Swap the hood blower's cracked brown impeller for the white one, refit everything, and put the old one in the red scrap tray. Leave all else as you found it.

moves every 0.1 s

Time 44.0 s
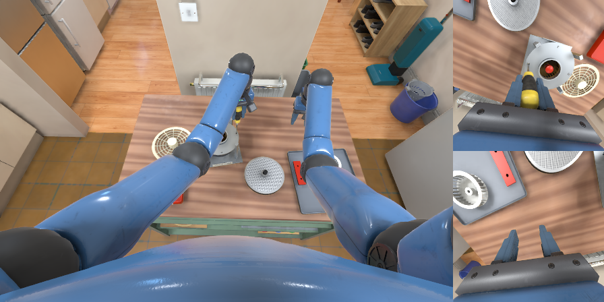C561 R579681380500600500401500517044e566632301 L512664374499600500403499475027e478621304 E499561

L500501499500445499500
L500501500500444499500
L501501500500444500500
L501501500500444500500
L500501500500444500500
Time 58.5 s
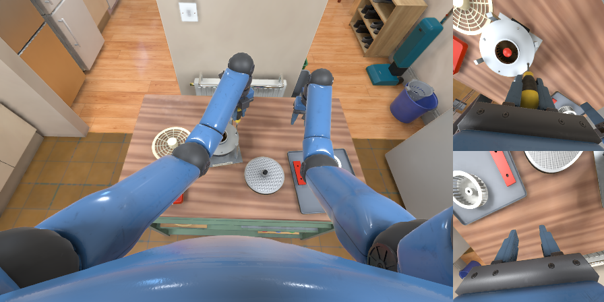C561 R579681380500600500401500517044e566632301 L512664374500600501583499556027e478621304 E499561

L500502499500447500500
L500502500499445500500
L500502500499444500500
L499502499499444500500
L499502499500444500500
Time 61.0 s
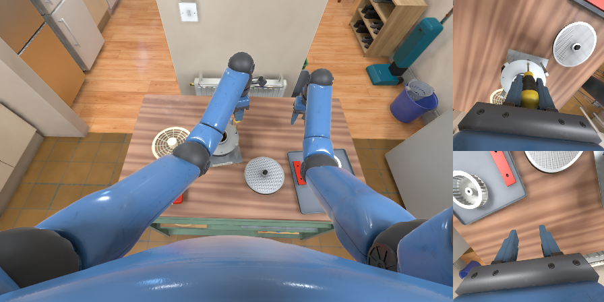C561 R579681380500600500401500517044e565632301 L512663374500600500524500403027e478621304 E499561

L500493499500509500500
L500493500500527500500
L500497500500546500500
L500499499500553500500
L500500499500554500500
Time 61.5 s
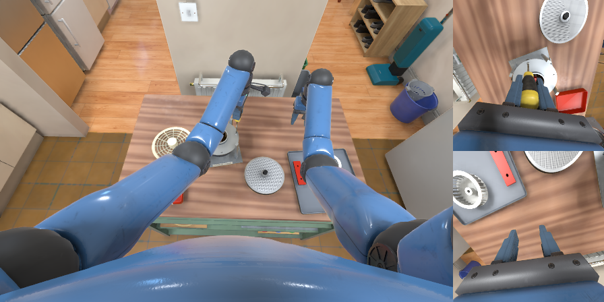C561 R579681379500600500401500517044e566632301 L512662374500600500465500406027e479620304 E499561

L500500500500555500500
L500500500500555500500
L500500500500554500500
L500500500500554500500
L500500500500555500500
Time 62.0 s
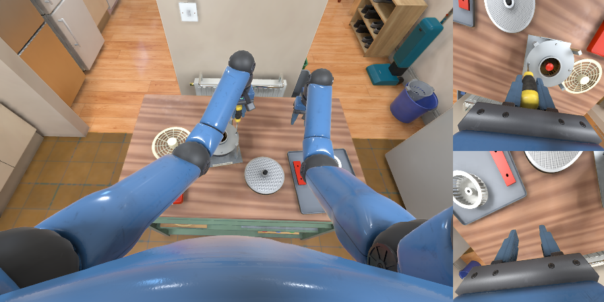C561 R579681379500600500401500517044e566632301 L512662374500600500401500483027e479621304 E499561

L500500499500555500500
L499500499500555500500
L499500500500555500500
L500500500500554500500
L500500500500554500500
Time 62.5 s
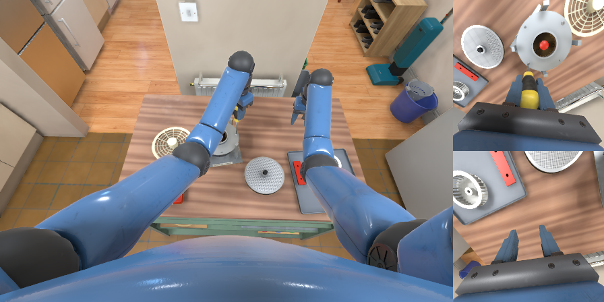C561 R579681379500600500401500517044e566632301 L512662374500600500445500583027e478621304 E499561

L500500499500555500500
L500499499500555500500
L500499499500554500500
L500500500500554500500
L500500500500555500500
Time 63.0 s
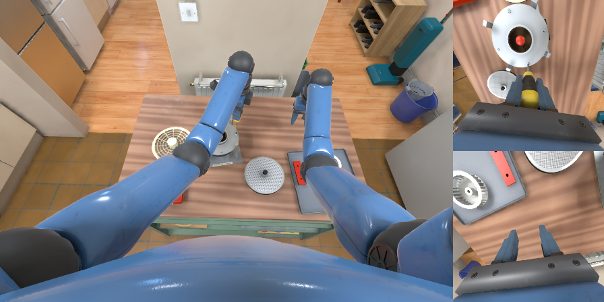C561 R579681379500600500401500517044e566632301 L512662374500600500544500590027e478621304 E499561

L500500500501555500500
L500500500501555500500
L500501499500552500500
L500503499500538500500
L500505500500518500500
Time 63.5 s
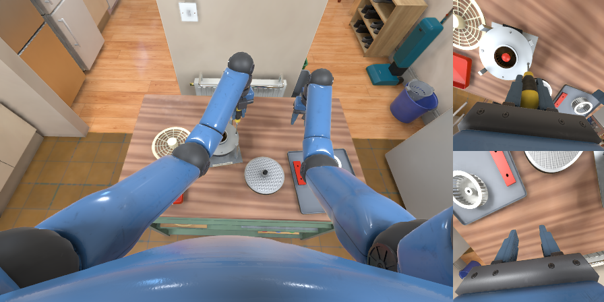C561 R579681379500600500401500517044e566632301 L512663374500600500596499527027e478621303 E499561

L500503500500487500500
L500502499500459500500
L500502499500447500500
L500502500499444500500
L500502500499444500500
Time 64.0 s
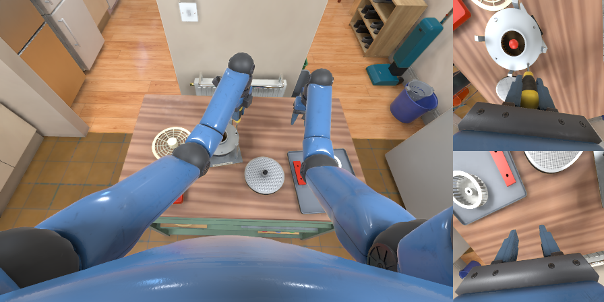C561 R579681380500600500401500517044e566632301 L512663374500600501550499587027e478621303 E499561

L500502499499444500500
L500502499500444500500
L500502499500444500500
L499502499499444499500
L499502499499444499500
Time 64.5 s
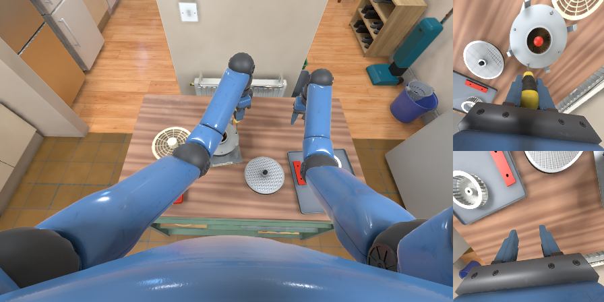C561 R579681380500600500401500517044e566632301 L512663374500600501460499591027e478621304 E499561

L500502499499444500500
L501502499499444500500
L500502499499444500500
L500501499500444499500
L500501499500444499500
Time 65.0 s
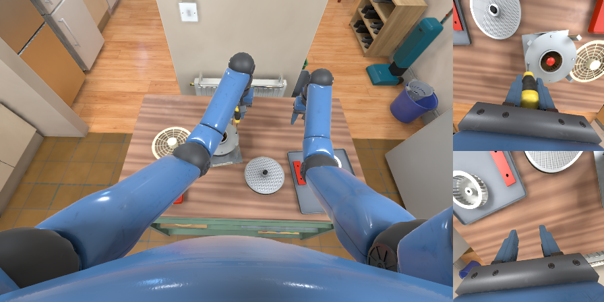C561 R579681380500600500401500517044e566632301 L512663374499600501400499500027e478621304 E499561

L500501499499444499500
L500501499499444500500
L501501499500445500500
L501501499500445500500
L500501500500445500500
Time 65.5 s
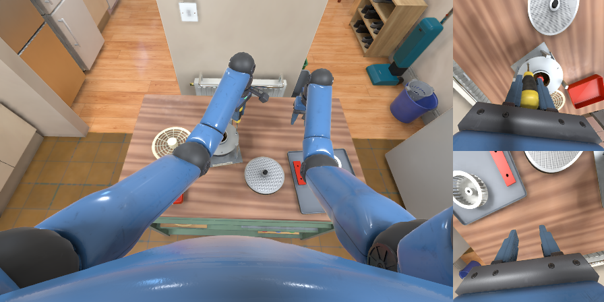C561 R579681380500600500401500517044e566632301 L512663374499600500441500419027e479621304 E499561

L500501500500444499500
L500501500500448499500
L500501500500468500500
L500501500500489500500
hold
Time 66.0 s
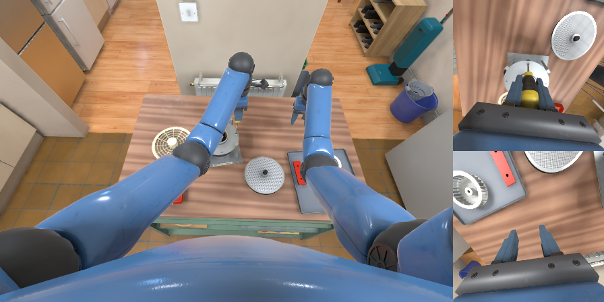C561 R579681380500600500401500517044e566632301 L512663374500600500508500400027e478621304 E499561

hold
L500497500500503500500
L500493499500509500500
L500493500500525500500
L500497500500541500500
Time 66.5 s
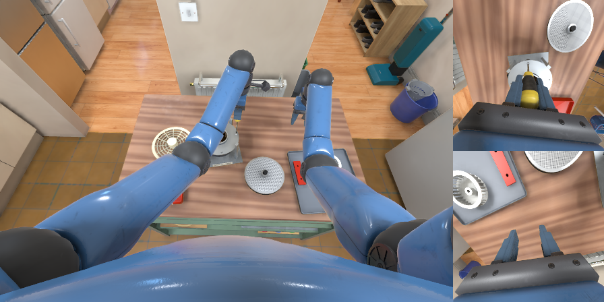C561 R579681379500600500401500517044e566632301 L512661374500600500481500402027e479620304 E499561

L500500500500548500500
L500500499500549500500
L500500499500549500500
L500500500500549500500
L500500500500550500500
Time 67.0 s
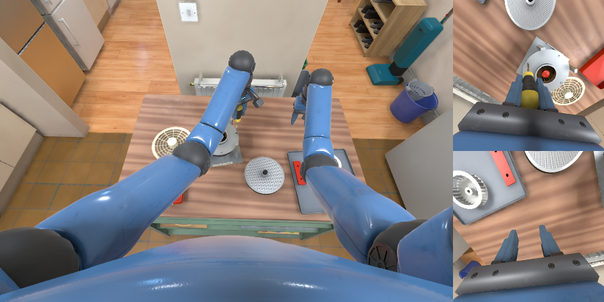C561 R579681379500600500401500517044e566632301 L512662374500600500409500458027e479621304 E499561

L500500500500550500500
L500500500500549500500
L499500500500549500500
L499500500500550500500
L500500499500550500500
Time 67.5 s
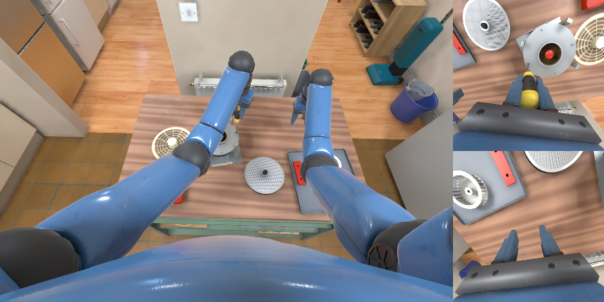C561 R579681379500600500401500517044e566632301 L512662374500600500413500550027e478621304 E499561

L500500499500549500500
L500500499500549500500
L500500500500550500500
L500501500500547500500
L500503500500535500500
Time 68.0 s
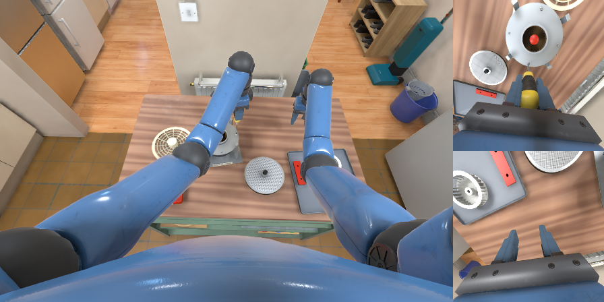C561 R579681379500600500401500517044e566632301 L512662374500600500478500598027e478621304 E499561

L500505499500517500500
L500504499500486500500
L500502499500459500500
L500502499500448500500
L500502499499445500500
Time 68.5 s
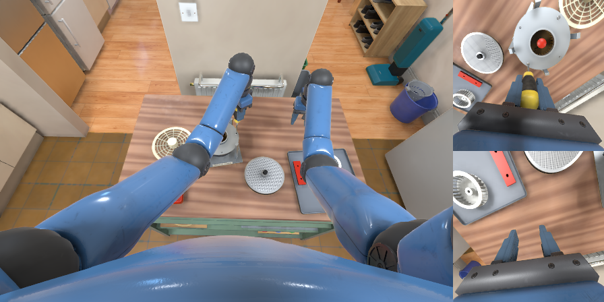C561 R579681380500600500401500517044e566632301 L512663374500600501438499579027e478621303 E499561

L500502500499444500500
L500502499499444500500
L500502499500444500500
L500501499500444499500
L500501499500444499500
